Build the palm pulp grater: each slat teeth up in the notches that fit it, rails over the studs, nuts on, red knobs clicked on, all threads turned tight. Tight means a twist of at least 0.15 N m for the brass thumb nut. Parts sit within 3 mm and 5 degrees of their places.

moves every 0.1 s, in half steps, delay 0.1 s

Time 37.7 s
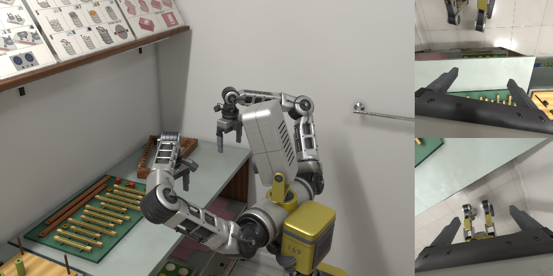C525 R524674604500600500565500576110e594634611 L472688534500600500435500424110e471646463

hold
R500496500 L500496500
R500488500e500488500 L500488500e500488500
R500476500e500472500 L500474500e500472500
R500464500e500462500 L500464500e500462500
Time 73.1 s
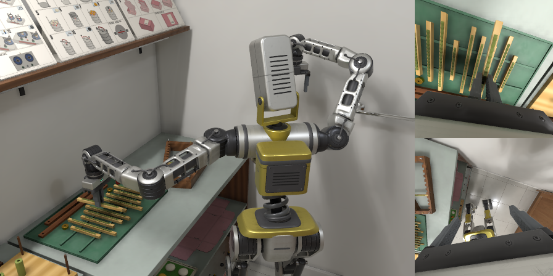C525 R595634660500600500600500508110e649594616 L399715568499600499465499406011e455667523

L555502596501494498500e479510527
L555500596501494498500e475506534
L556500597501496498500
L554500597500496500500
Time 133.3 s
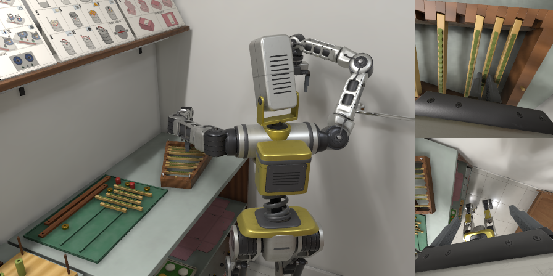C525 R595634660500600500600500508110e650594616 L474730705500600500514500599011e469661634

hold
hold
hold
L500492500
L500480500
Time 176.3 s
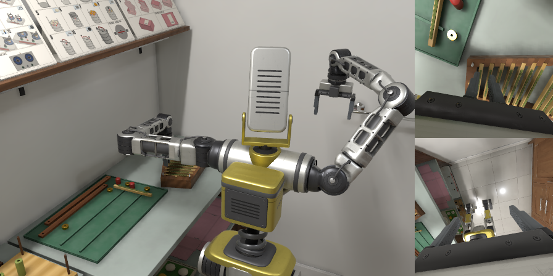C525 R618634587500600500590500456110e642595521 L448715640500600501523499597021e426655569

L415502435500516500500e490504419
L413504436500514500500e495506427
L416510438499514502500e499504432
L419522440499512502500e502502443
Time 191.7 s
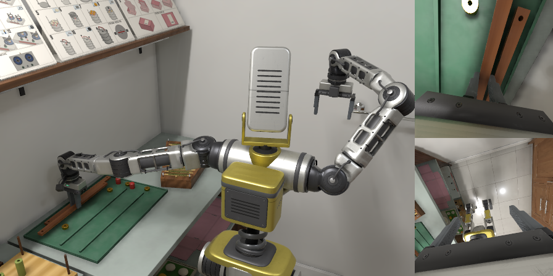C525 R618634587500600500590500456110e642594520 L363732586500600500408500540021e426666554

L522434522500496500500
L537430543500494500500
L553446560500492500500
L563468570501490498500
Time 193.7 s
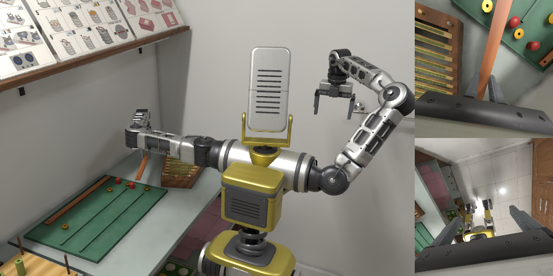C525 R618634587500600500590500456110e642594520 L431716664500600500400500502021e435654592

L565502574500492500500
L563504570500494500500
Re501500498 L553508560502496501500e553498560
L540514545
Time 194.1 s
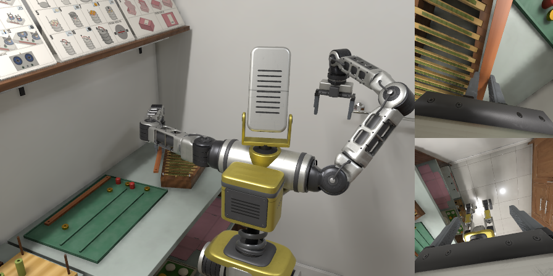C525 R618634587500600500590500456110e642594520 L443716677500600499400500497021e444655604

L523514528
L510516511
L501510503
hold
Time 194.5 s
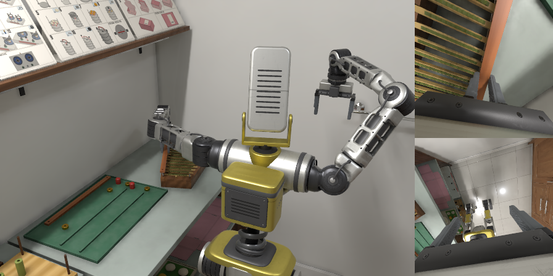C525 R618634587500600500590500456110e642594520 L447720682500600500400500497021e451655611

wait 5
L500500500
L502502501500498500500
L501506503
L499508502
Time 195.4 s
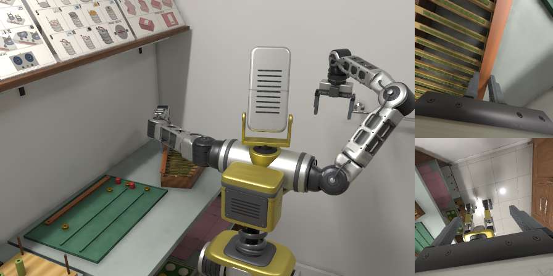C525 R618634587500600500590500456110e642594520 L447720683500600500400500496021e451655611

L500508500
L501510498
L501510498
L500510500
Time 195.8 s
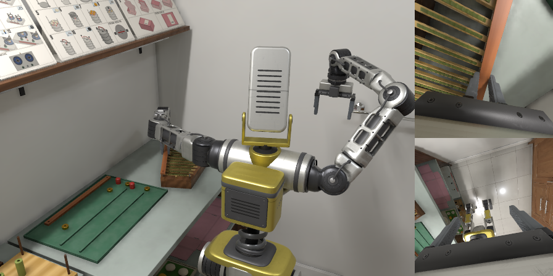C525 R618634587500600500590500456110e642594520 L447722683500600501400500496021e451656611

L500512500
L501512498
L500512500498500499500
L500512500
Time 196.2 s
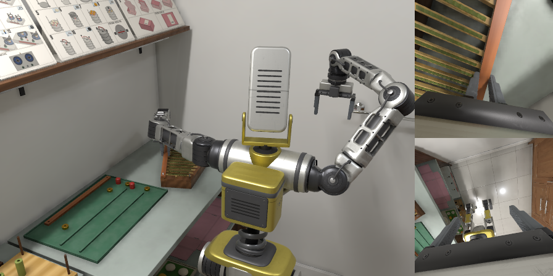C525 R618634587500600500590500456110e642594520 L447724683500600501400500496021e452657611

L500500500
hold
hold
hold
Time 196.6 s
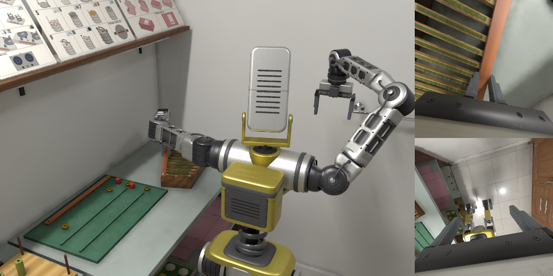C525 R618634587500600500590500456110e642594520 L448724683500600500400500496021e452657611

hold
hold
L498496499
L499492497
hold
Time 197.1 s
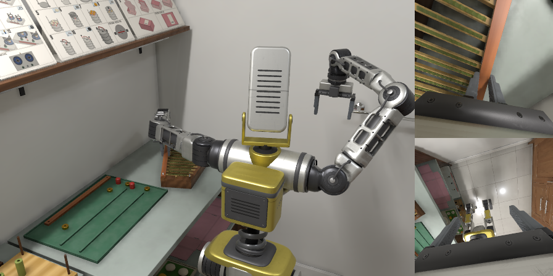C525 R618634587500600500590500456110e642594520 L447724683500600500400500496021e451657611

L501498498
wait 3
L501500498
L501502498
L501506498500500500500
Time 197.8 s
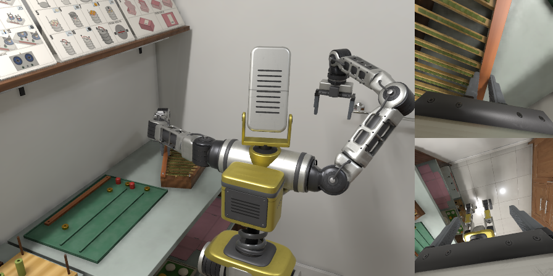C525 R618634587500600500590500456110e642594520 L447723682500600500400500496021e451656611

L501510498
L498512499
L498512499
L498512499
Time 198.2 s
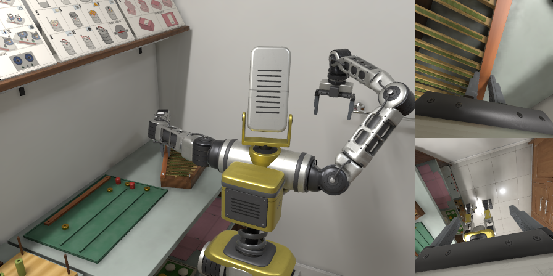C525 R618634587500600500590500456110e642594520 L448725682500600500400500496021e452657611

L501512498
hold
hold
L498502499
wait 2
L498502499500500500510
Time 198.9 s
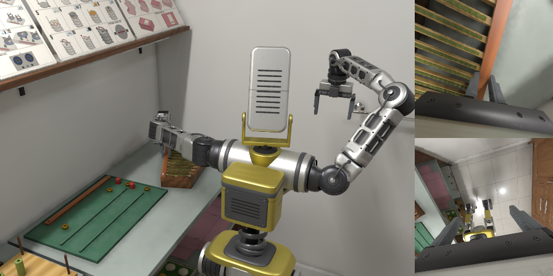C525 R618634587500600500590500456110e642594520 L448727682500600500400500497021e452658612

L498502499500500500509
hold
hold
L500498500
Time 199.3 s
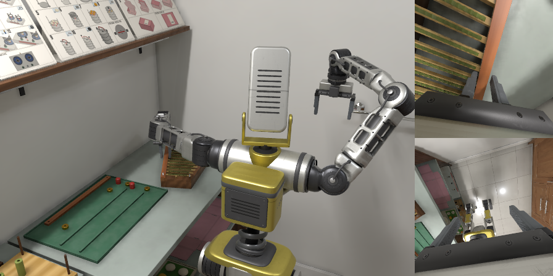C525 R618634587500600500590500456110e642594520 L447727682500600500400500497030e452658612

L500488500
L497476498
L487462487
L472452474500502500500
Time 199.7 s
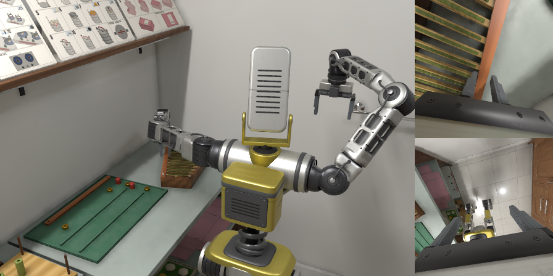C525 R618634587500600500590500456110e642594520 L446722681500600500400500497030e450656610

L449460453501506503500
L430476435501508503500
L420488427499510502500
L419496426499512502500
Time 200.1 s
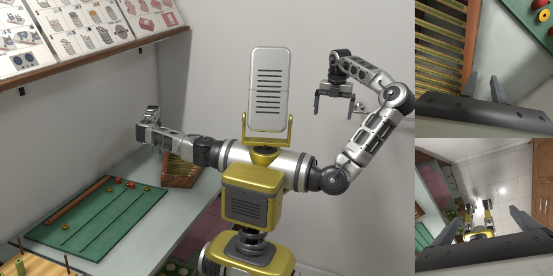C525 R618634587500600500590500456110e642594520 L432716668498600500400498502030e438654596

L420500427499512502500
L419500426501512503500
L419500426500514504500
Re500500500 L419500426500514504500e477506437
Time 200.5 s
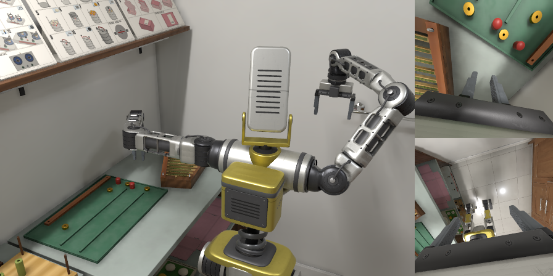C525 R618634587500600500590500456110e642594520 L414715652496600501401496512030e430653581

L419500428501514503500
L419502428501516503500
L419500426500514504500
L419500426500514504500
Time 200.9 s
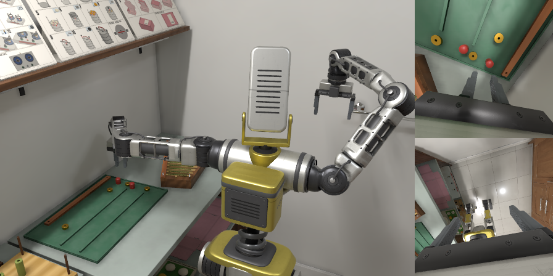C525 R618634587500600500590500456110e642594520 L397716636494600502403494523030e426654568

L418500427501514503500
L419500426501514503500e496508465
L420502427501512503500
L420506427501512503500
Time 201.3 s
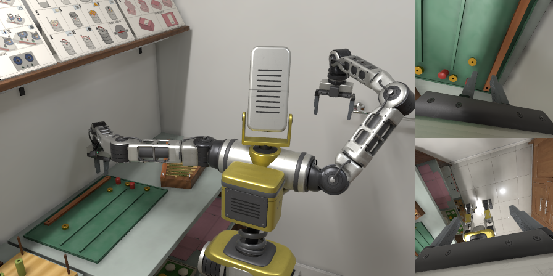C525 R618634587500600500590500456110e642594520 L379716619492600503406492533030e425655559

L423516430500510504500
L429526436500508504500
L446538454501506503500
L468546472502504501500
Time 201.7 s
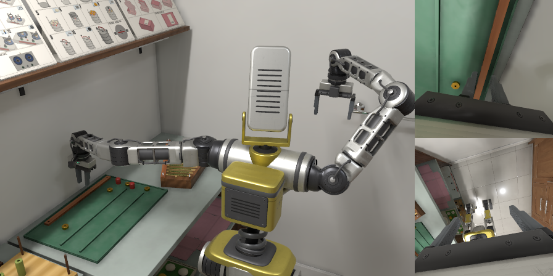C525 R618634587500600500590500456110e642594520 L364721606491599504409490539030e425658559

L484540488
L495526497
L500512500
hold
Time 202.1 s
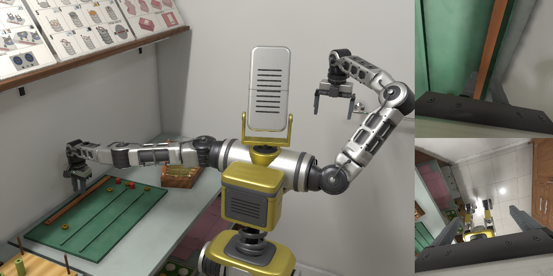C525 R618634587500600500590500456110e642594520 L362728604490599505409489540030e426661561

hold
hold
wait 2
Le498486503
Le498474508
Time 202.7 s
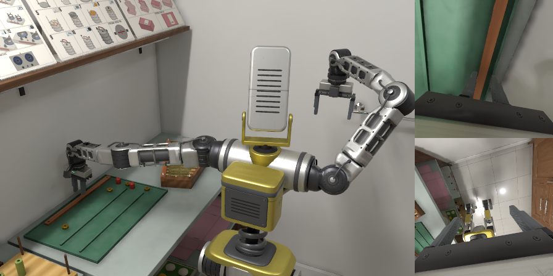C525 R618634587500600500590500456110e642594520 L362728604490599505409489540030e426661561

Le497478510
L500500500e499478509
Le499480513
Le503486511
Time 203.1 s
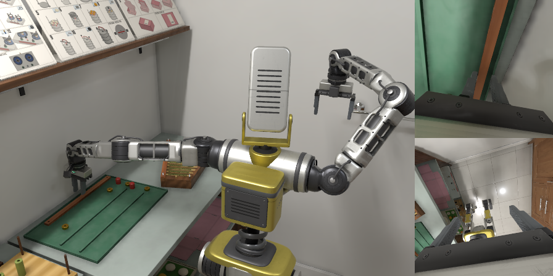C525 R618633587500600500590500456110e642594520 L362727604490599505409489540030e425656562

hold
hold
L500510500
L497520501499502502500
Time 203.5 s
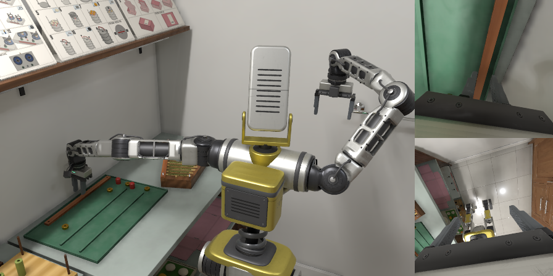C525 R618634587500600500590500456110e642594520 L362728604490599505409489540030e425655563

L496528502
L499532502
L500528500
L500520500
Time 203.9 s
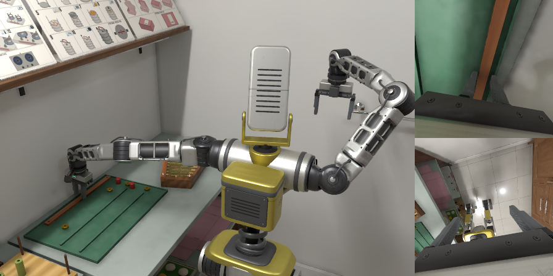C525 R618634587500600500590500456110e642594520 L361735604490599505409489541030e426659566

L500510500
hold
L500500500
L500500500500500500470
hold
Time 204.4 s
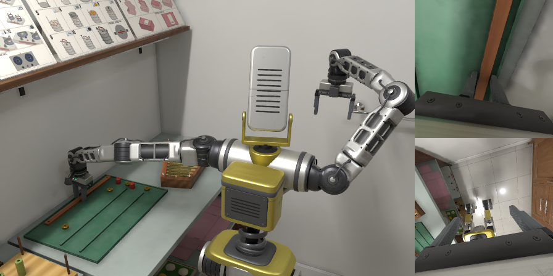C525 R618634587500600500590500456110e642594520 L361736604490599504409489541030e426660566

hold
hold
hold
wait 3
L500504500
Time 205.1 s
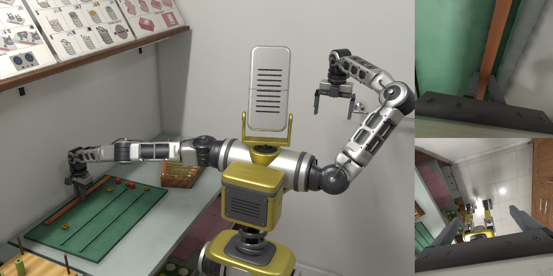C525 R618634587500600500590500456110e642594520 L361736604490599504409489541021e426660566

hold
hold
hold
L500492500e499484497
L500476500
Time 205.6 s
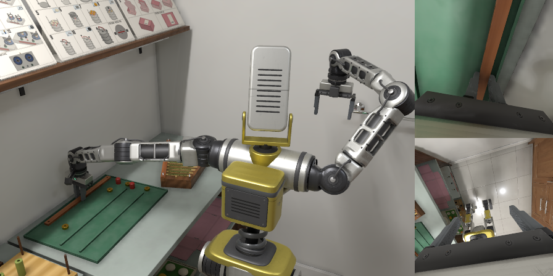C525 R618634587500600500590500456110e642594520 L361736604490599505409489541021e426659566

L503454502
L511438504500498500500
L535430516
L560430532
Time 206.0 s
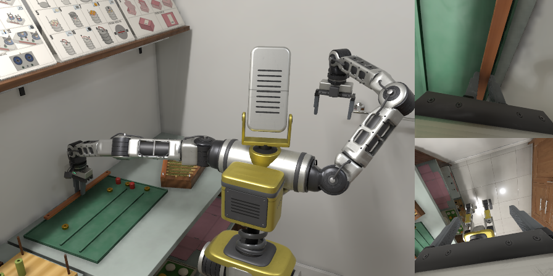C525 R618634587500600500590500456110e642594520 L363725605489599504409489540021e425649561

L579450543
L591474550501498498500
L596490553
L596498553501496498500
